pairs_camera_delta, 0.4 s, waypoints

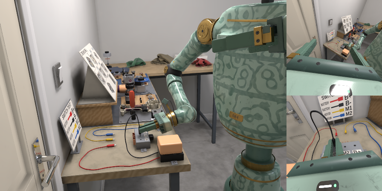R -7 145 1051, -95 30 -9, -18 -29 94, 10. L 170 -88 432, -63 1 78, 77 -11 63, 110. Base. Camera 533, -5 -95 -31

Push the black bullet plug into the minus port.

R: position x=+1 y=+13 z=+5 rotation rx=+0.0 ry=+0.2 rz=-0.7 grip=-10 | L: position x=+0 y=+0 z=+0 | base forward=+0 left=+0 turn_left=+0.0
